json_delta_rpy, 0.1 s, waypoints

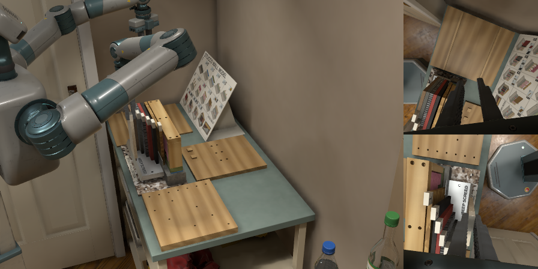R 480 73 287, -1 -1 -100, -94 34 0, 11. L 753 366 373, 0 0 -100, 99 16 0, 26. Base. Camera -294 -1380 1146, 52 69 -51, 78 -62 -4

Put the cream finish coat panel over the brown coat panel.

{"right": {"position": {"x": 21.6, "y": 72.1, "z": -3.0}, "rotation": {"roll": 0.5, "pitch": -0.6, "yaw": -0.4}, "grip": 0.00}, "left": {"position": {"x": -0.2, "y": -0.6, "z": 0.3}, "rotation": {"roll": 0.0, "pitch": 0.1, "yaw": 0.5}}, "base": {"forward": -0.1, "left": 0.1, "turn_left": 0.0}}
